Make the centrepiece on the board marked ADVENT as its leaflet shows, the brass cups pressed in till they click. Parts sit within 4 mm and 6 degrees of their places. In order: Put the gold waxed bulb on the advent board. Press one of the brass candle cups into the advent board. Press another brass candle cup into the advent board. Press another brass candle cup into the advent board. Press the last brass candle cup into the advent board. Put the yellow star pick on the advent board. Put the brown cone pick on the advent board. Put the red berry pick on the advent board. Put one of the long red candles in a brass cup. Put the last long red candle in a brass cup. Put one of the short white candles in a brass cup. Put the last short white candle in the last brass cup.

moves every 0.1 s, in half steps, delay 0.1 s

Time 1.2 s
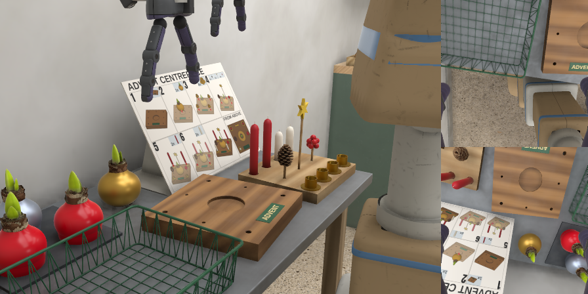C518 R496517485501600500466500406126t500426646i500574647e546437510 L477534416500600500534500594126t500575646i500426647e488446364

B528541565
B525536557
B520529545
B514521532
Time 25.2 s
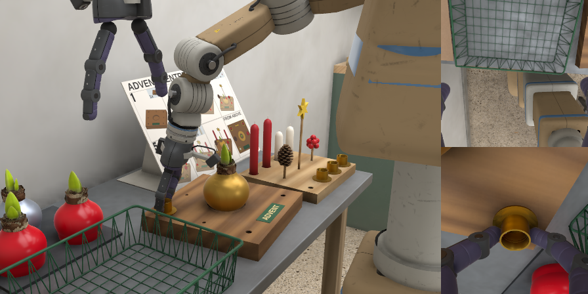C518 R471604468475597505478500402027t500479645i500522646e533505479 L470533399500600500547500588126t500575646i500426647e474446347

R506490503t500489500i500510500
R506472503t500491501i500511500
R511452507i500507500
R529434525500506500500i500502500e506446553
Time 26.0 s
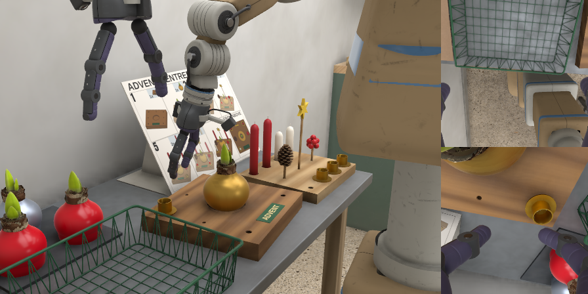C518 R483583480475596509466499406047t500468646i500532646e540488500 L470533399500600500547500588126t500575646i500426647e474446347

R578436559500524498500
R588446560500526498500
R595458555498528498500
R599476549498530498500e563480551
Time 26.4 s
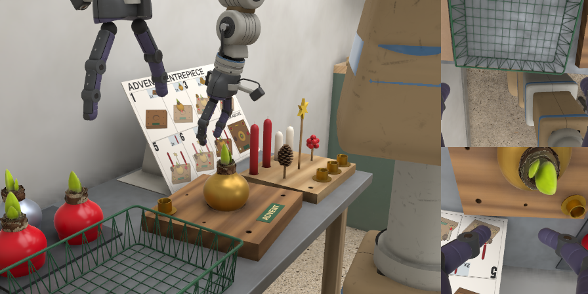C518 R498573491476596513452500412046t500468646i500532646e549482511 L470533399500600500547500588126t500575646i500426647e474446347

R604492546500532498500
R610510540500532498500
R609524534500530498500
R607536534500528498500
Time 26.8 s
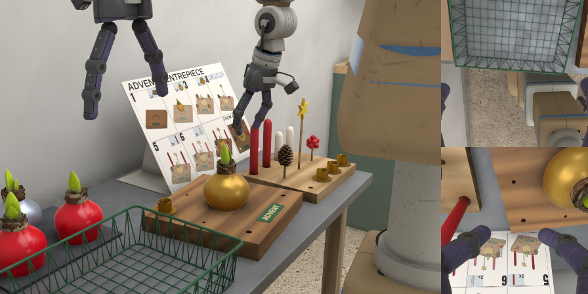C518 R522573501480596517432499427046t500468646i500532646e567482524 L470533400500600500547500588126t500575646i500426647e474446347

R603540534500526498500
R601544533500526498500
R599546533500526500500
R601548535500526500500e587524518
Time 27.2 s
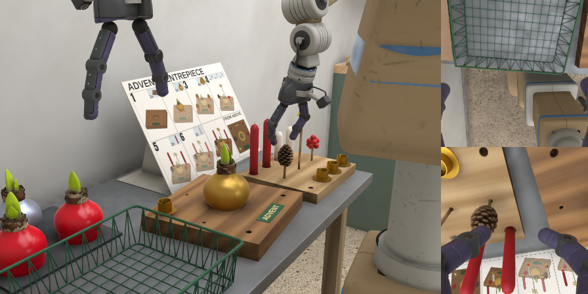C518 R543583509484597520419499441046t500468646i500532646e584488530 L470533400500600500547500588126t500575646i500426647e474446347

R597548537500526500500
R585546534500524500500
R571540528500522500500
R550530520500514500500
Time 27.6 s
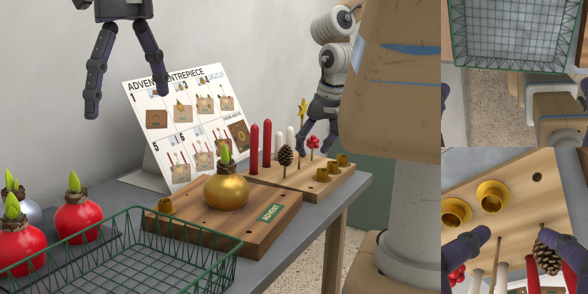C518 R561593517488597523410499456046t500468646i500532646e601493531 L470533400500600500547500588126t500575646i500426647e474446347

R529520511500506500500
R512510503
hold
hold
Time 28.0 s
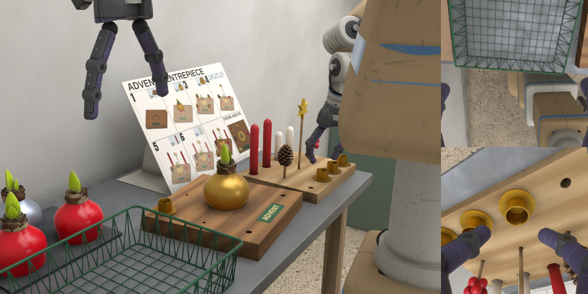C518 R565596518489597523409499459046t500468646i500532646e605494531 L470533400500600500547500588126t500575646i500426647e473446347

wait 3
R498496496
hold
R498496496
hold
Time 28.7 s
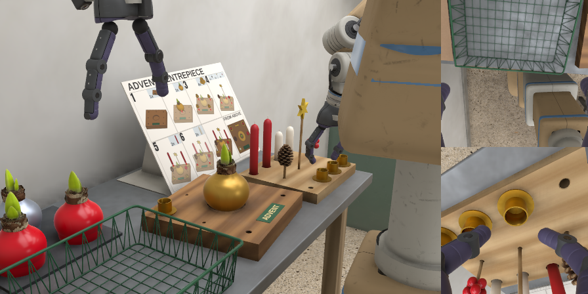C518 R564596518489597523409499459046t500468646i500532646e605494531 L470533400500600500547500588126t500575646i500426647e473446347

hold
R500510496t500505500i500496500
R500524496i500495500
R500534496t500505500
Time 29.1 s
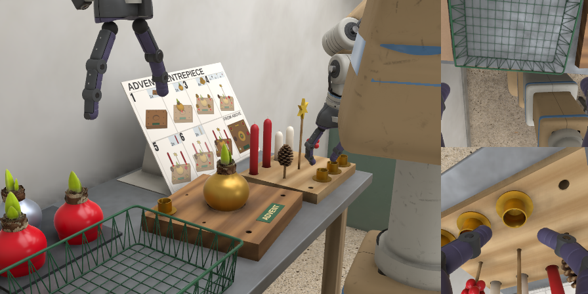C518 R564599518489597523409499459040t500472646i500529646e604495531 L470533400500600500547500588126t500575646i500426647e474446347

R500536498t500505500i500495500e491526495
R500528498502500500500t500505500i500495500e494524495
R502520498t500505500i500495500
Rt500505500i500495500
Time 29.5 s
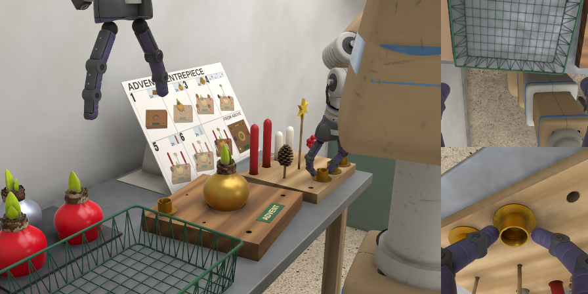C518 R564606518489597524409500459029t500478646i500523646e602500530 L470533400500600500547500588126t500575646i500426647e473446347

R502502496t500499500i500495500
Rt500504498i500494498
Rt500513495i500483493
Rt500521492i500473488
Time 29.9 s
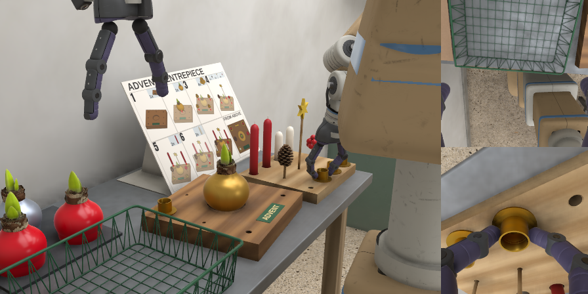C518 R564606518489596524409500459024t500479645i500520646e602500530 L470533400500600500547500588126t500575646i500426647e473446348

R500496498t500522491i500472487
Ri500471487
R500492496
R500474496
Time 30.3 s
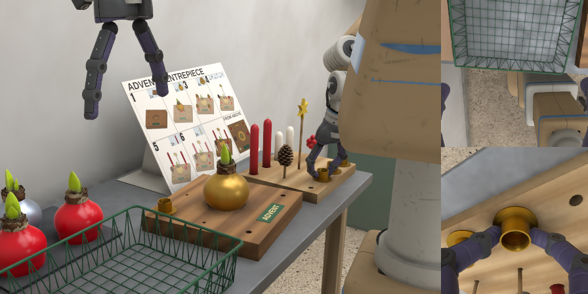C518 R564606518489597524409500459022t500481645i500520646e603500530 L470533400500600500547500588126t500575646i500426647e473446347

R499454494
R486450478500498500500
R472456459500496500500
R453466434500488498500
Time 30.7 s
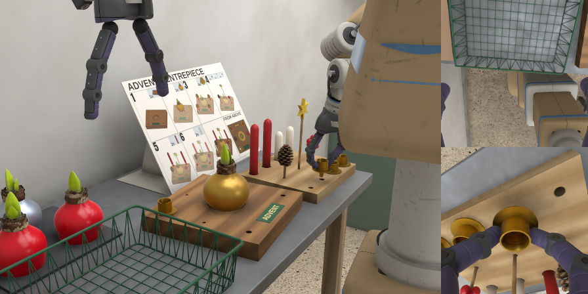C518 R561597514488597523410499457022t500481645i500520646e600497530 L470533400500600500547500588126t500575646i500426647e473446347

R441472417500482498500e373508486
R434476408500478500500e353500468
R434478408502474500500e356498458
R439482411502470498500e373500448
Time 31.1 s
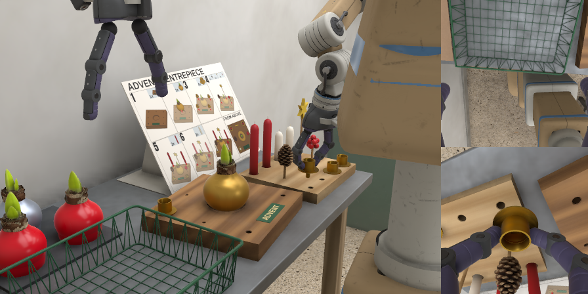C518 R548592496485596521417499444022t500481645i500520646e572498525 L470533400500600500547500588126t500575646i500426647e474446348

R445484415500466498500e394492444
R445486415500464500500e398478436
R443490413500464500500e407480431
R438490407500470500500e414486420
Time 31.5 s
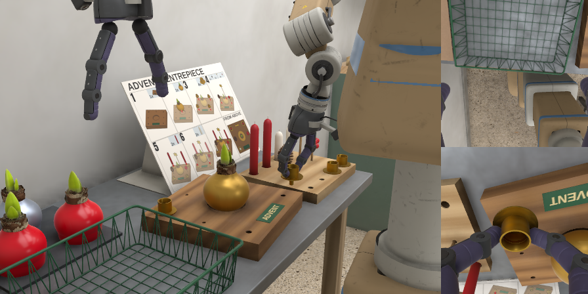C518 R536590478480597517434500425022t500481645i500520646e550495511 L470533400500600500547500588126t500575646i500426647e474446348

R438490405500476500500e421480415
R437490400498480500500e431480410
R438492405498480500500e449488418
R443494413498482500500
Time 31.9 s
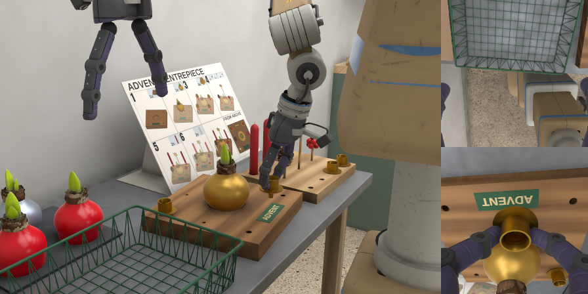C518 R522589458478597514447500415022t500481645i500520646e536492492 L470534399500600500547500588126t500575646i500426647e474446348

R452496426500484502500
R468500448500490502500
R481504468
R492502485
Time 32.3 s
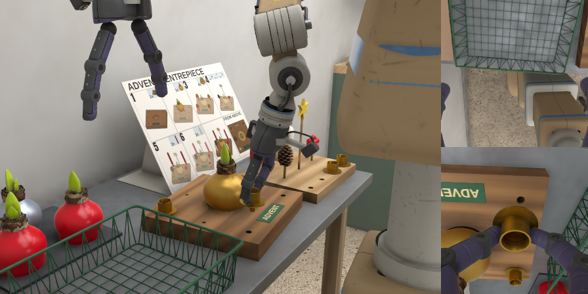C518 R514590446477597512454500411022t500481645i500520646e532493482 L470534399500600500547500588126t500575646i500426647e474446348

hold
hold
hold
hold
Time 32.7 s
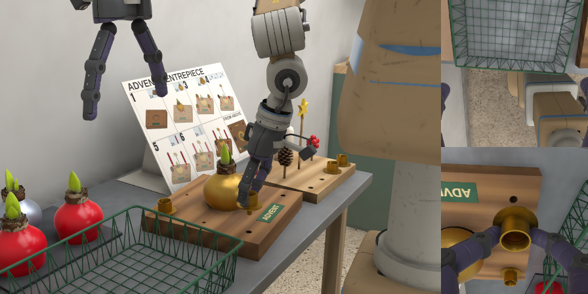C518 R514590446477597512454500411022t500481645i500520646e531494481 L470533399500600500547500588126t500575646i500426647e474446347

hold
R506498503
R506498505
hold
hold
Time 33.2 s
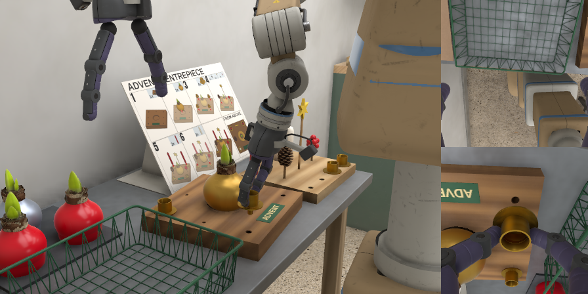C518 R514590446477597512454500411022t500481645i500520646e532494482 L470533399500600500547500588126t500575646i500426647e474446347

hold
R502510500
R502522502
R502530500
R502534500
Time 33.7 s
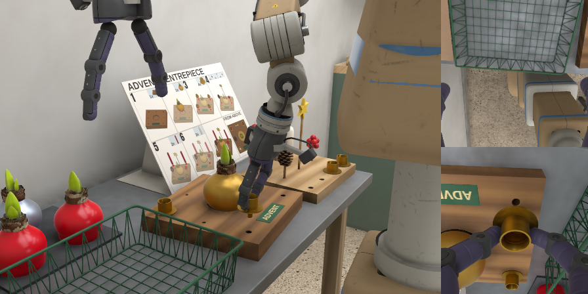C518 R514593447477597512454500411022t500481645i500520646e532497482 L470533399500600500547500588126t500575646i500426647e474446347

R502532500
R502522500
R504516500
R502510500
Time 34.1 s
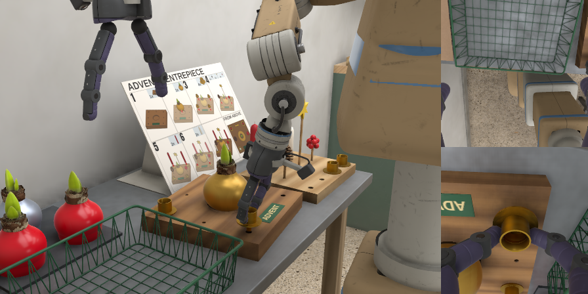C518 R514600447477597512454500411022t500481645i500520646e533501481 L470533399500600500547500588126t500575646i500426647e474446347

R502506500
hold
hold
hold
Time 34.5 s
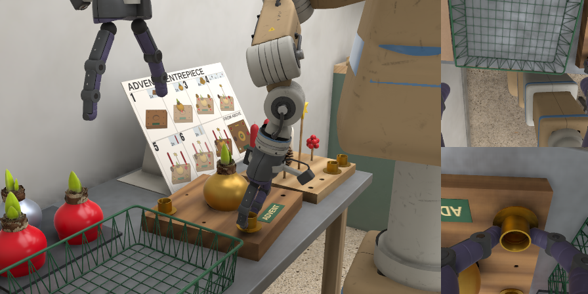C518 R514601446477597512454500411022t500481645i500520646e533502481 L470533399500600500547500588126t500575646i500426647e474446347

R504504500
R504514500
R502520500
R502518500
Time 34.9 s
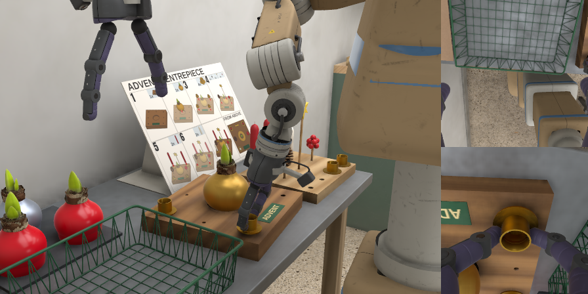C518 R514604446477597512454500411022t500481645i500520646e534504481 L470533399500600500547500588126t500575646i500426647e474446347

R504516500
R504520500e501510494
R504520500
R504518500
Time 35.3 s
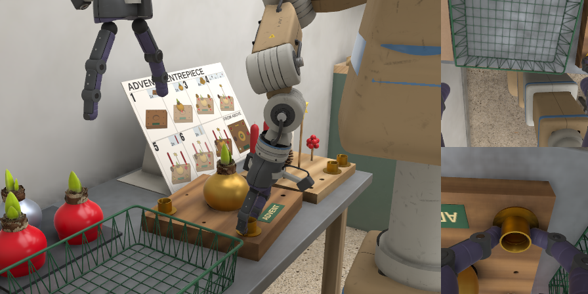C518 R513604446476596512454500411022t500481645i500520645e533504480 L470533399500600500547500588126t500575646i500426647e474447348

R506510501
R506502501
R506496501
R504490500
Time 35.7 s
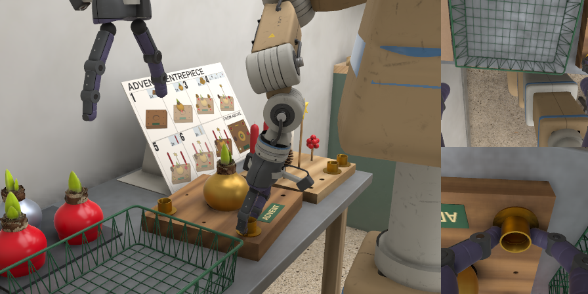C518 R513604446477597512454500411022t500481645i500520645e533504481 L469534399500600500547500588126t500575646i500426647e474447348

R504490500
hold
Ri500469486
hold
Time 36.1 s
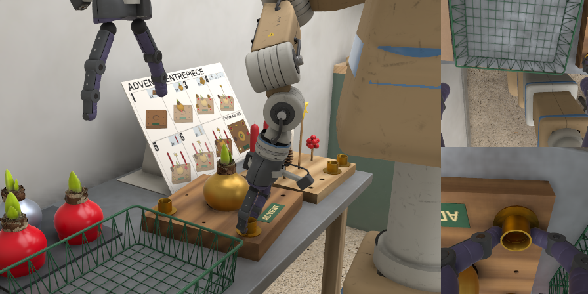C518 R514604447477597512454500411023t500481645i500521646e533503481 L470533399500600500547500588126t500575646i500426647e474446347

Rt500515494i500476490
R504496500t500505498i500492497
R504498500t500499500i500501500
Rt500497500i500503500
Rt500495500i500504500
Rt500488500i500510500
R502492500t500490500
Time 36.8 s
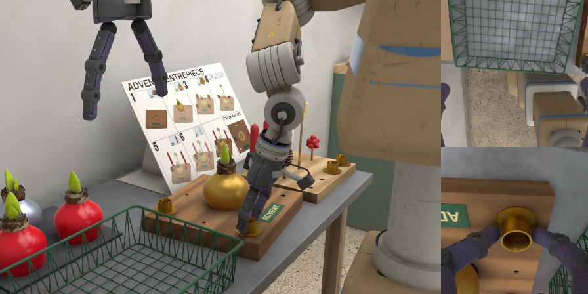C518 R514604447477597512454500411035t500474646i500527646e533504481 L470533399500600500547500588126t500575646i500426647e474446347

R504474502i500505500
R509458509
R527454531500508500500
R544460553500516500500
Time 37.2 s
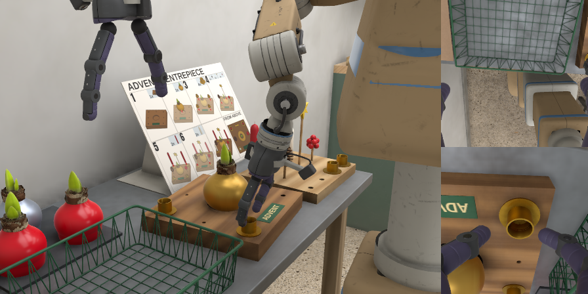C518 R516597449477597512452499412047t500468645i500532646e533499485 L470534399500600500547500588126t500575646i500426647e474446347

R558470575500522500500e525474563
R567478586500528500500e533476568
R569486588500534498500
R567492588502536498500
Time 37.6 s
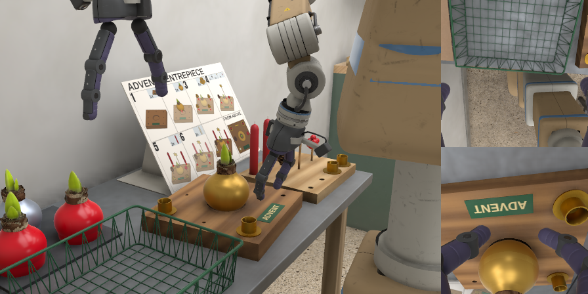C518 R528592466479597516436499423047t500468645i500532646e540495498 L470533399500600500547500588126t500575646i500426647e473446347

R565496590502534498500
R566500592500530498500
R566500594500526500500
R566502592500520500500e615502585
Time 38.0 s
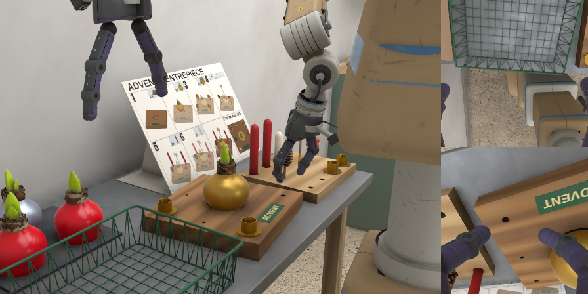C518 R541592485484597520421499439047t500468645i500532646e555494515 L470533399500600500547500588126t500575646i500426647e473446347

R566502592500516500500e644510582
R568502592502514500500e658510568
R567502590502514500500
R568502592502514500500
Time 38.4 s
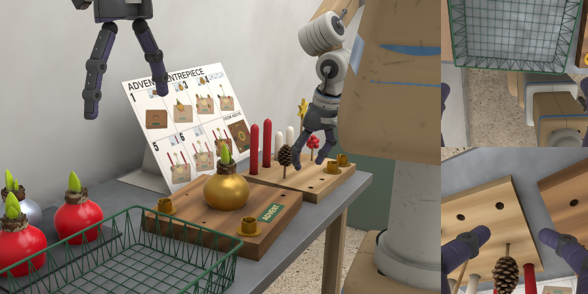C518 R555593505486597522414500448047t500468645i500532646e586495529 L470533400500600500547500588126t500575646i500426647e474446347

R567504590500514500500
R565504588500512500500
R559504581500512500500
R551504568502510500500
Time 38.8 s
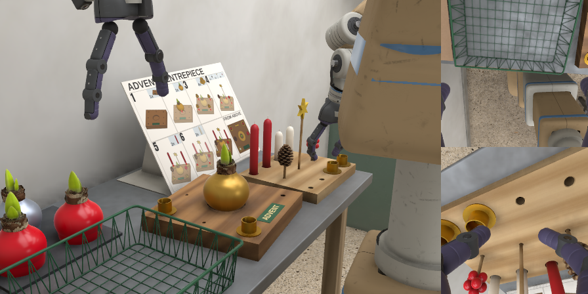C518 R568595524489597523410500457047t500468645i500532646e613492530 L470533400500600500547500588126t500575646i500426647e473446347

R537504548
R523504529
R511502513
hold
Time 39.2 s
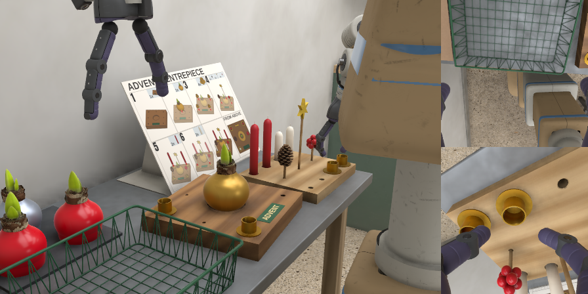C518 R574596532489597524409500459047t500468645i500532646e621491528 L470533400500600500547500588126t500575646i500426647e473446347

hold
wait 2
R500496496
R499496492
hold
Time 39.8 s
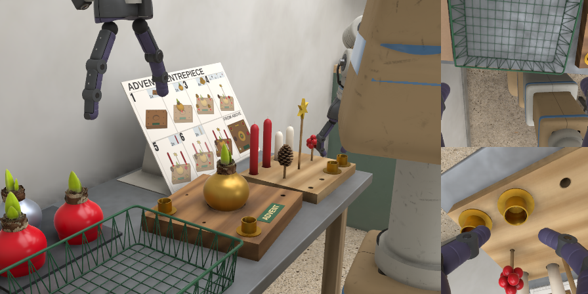C518 R573596531489597524409500459047t500468645i500532646e620491528 L470533400500600500547500588126t500575646i500426647e473446347

hold
hold
R502510496500502500500t500504500i500495500
R502524496
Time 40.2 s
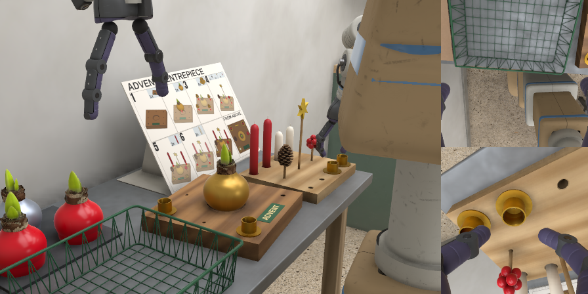C518 R573597531489597524409500459045t500469645i500531646e620491529 L470533400500600500547500588126t500575646i500426647e473446347

R500534498
R500534498500500502500t500504500i500496500
R500528498i500496500
R502520498t500504500i500496500
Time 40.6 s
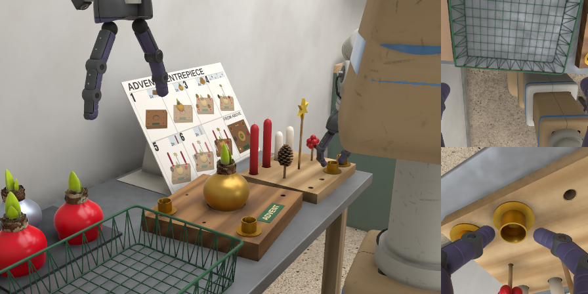C518 R573605531489597524409500459034t500474645i500525646e616494529 L470533400500600500547500588126t500575646i500426647e473446347

R500510496t500504500i500496500
Ri500496500
Rt500504500i500496500
R502496498t500498500i500496500
Rt500502500i500495499
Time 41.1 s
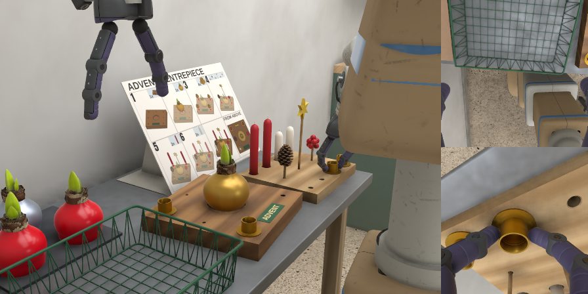C518 R573606531489597524409500459027t500477646i500521647e615495529 L470533400500600500547500588126t500575646i500426647e473446347

Rt500511496i500483494
Rt500520492i500474488
R500492498t500522491i500471486
R500474498i500471486
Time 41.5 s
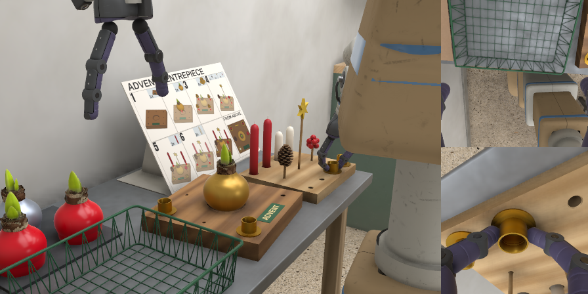C518 R574606531489597523409500459023t500479645i500519646e615495529 L470533400500600500547500588126t500575646i500426647e473446347

R498454496t500518493i500474488
R489442491t500511497i500483494
R476432483500498500500t500510497i500485495
R457426471500492498500t500512496i500482493
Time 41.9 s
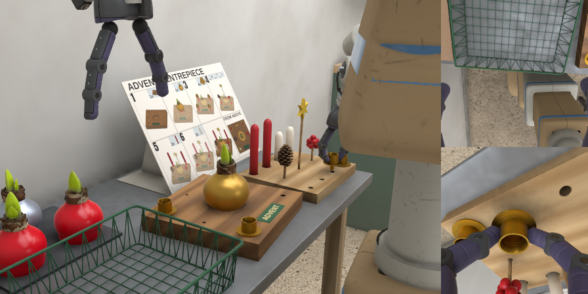C518 R572597530489597523409499459024t500479645i500519646e619491529 L470533400500600500547500588126t500575646i500426647e473446347

R442422463500484498500t500515495i500479492
R432422460500480500500t500517494i500476490
R428422460500480500500t500519493i500473488
R422430461500478498500t500521492i500470486
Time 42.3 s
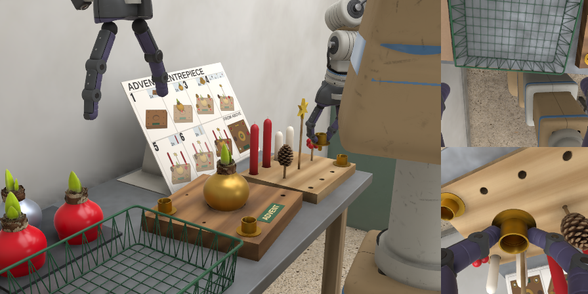C518 R560581523485597522414499449023t500479645i500519646e609488531 L470533400500600500547500588126t500575646i500426647e473446348

R414438460500476498500e399466505
R406458461500474498500e392460496
R399476469500472500500e396472491
R398502477500472500500e407490484
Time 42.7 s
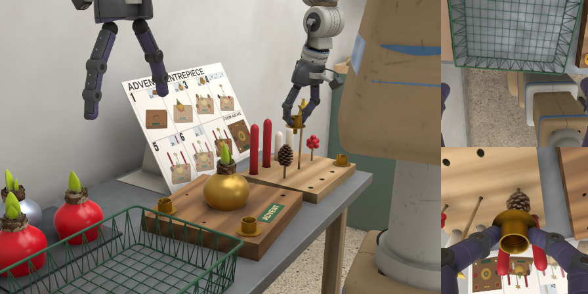C518 R541571515483597519425500434023t500480646i500519646e588481531 L470533400500600500547500588126t500575646i500426647e473446348

R397522483500472500500e414510480
R397534487500474500500e420530477
R401538487500478502500e427536472
R401542489500478502500e425536466
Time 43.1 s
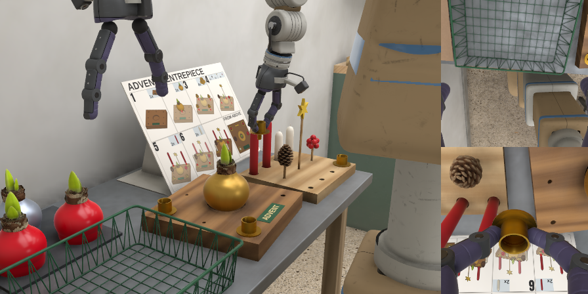C518 R519577512481597515438500421022t500480646i500519646e571485526 L470533400500600500547500588126t500575646i500426647e474446348

R403542489502478502500e424530459
R415540491502480504500
R426536494502482504500
R450530496500488502500
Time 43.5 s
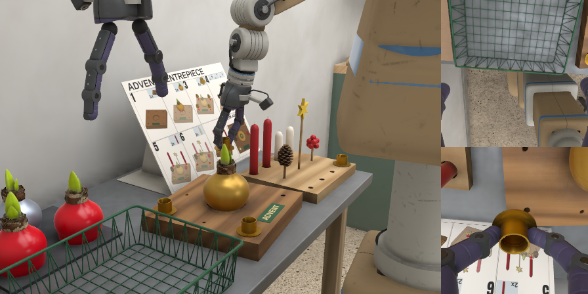C518 R499586510478597512451500413022t500480646i500519646e557491517 L470533400500600500547500588126t500575646i500426647e474446347

R474520497
R490510499
Rt500517493i500474488
Rt500511496i500483494
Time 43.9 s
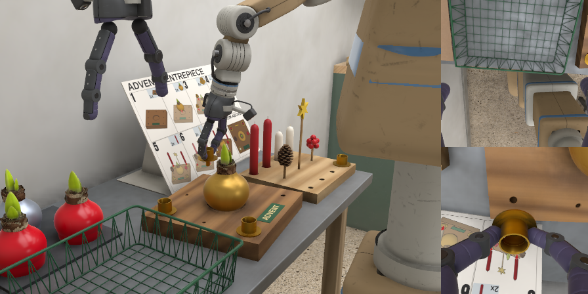C518 R493590510477597511454499411023t500480646i500519646e554494515 L470533400500600500547500588126t500575646i500426647e474446347

Rt500508497i500487495
hold
hold
R504496500
hold
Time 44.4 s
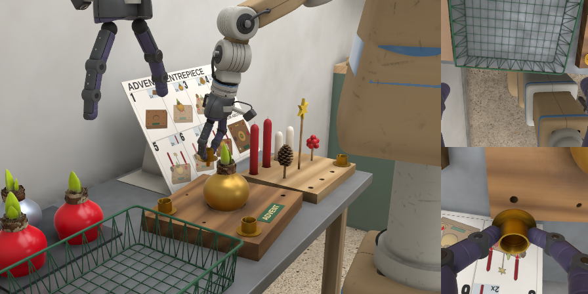C518 R493590510477597511454499411024t500479646i500520646e555494515 L470533400500600500547500588126t500575646i500426647e474446347

hold
hold
R504508498
R504520496
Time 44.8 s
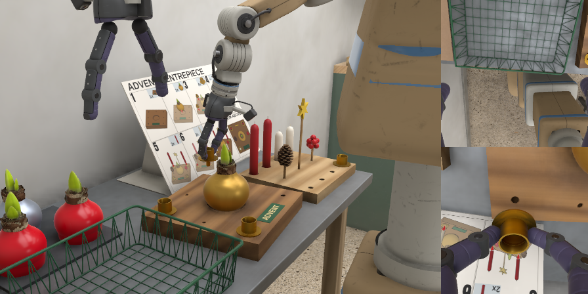C518 R494591510477597511454499411024t500479646i500520646e555494515 L470533400500600500547500588126t500575646i500426647e474446347

R504532496
R504534498
R504528498
R502520498i500487496
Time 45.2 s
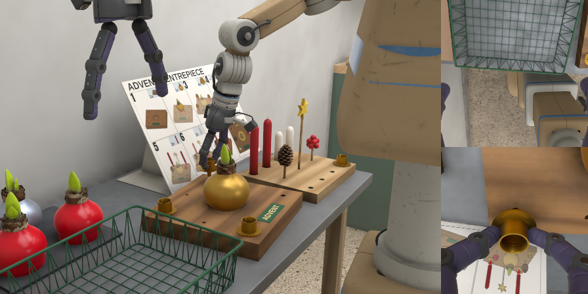C518 R494598510477597511454499411024t500479646i500520646e554499514 L470533400500600500547500588126t500575646i500426647e474446347

R502516498
R502512498
hold
Ri500486495
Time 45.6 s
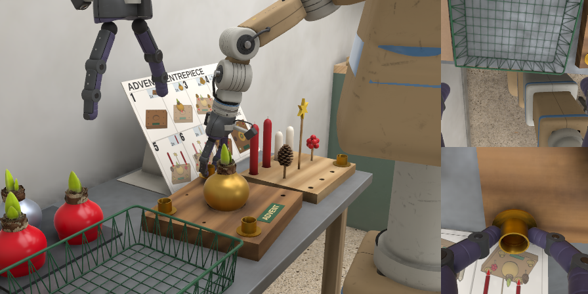C518 R494601510477597511454499411024t500479646i500520646e554501513 L470533400500600500547500588126t500575646i500426647e474446347

hold
hold
R502506498
R502514498
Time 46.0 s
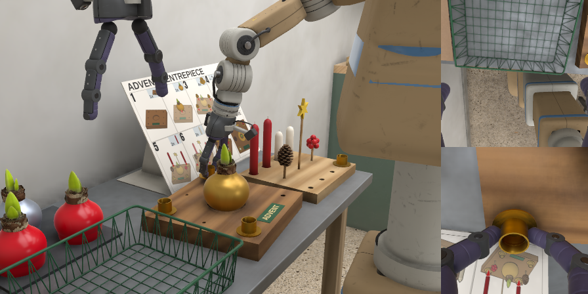C518 R494602510477597511454499411024t500479646i500520646e554501512 L470533400500600500547500588126t500575646i500426647e474446347

R502518498
R502518498
R504516498
R504520500t500511496i500483494
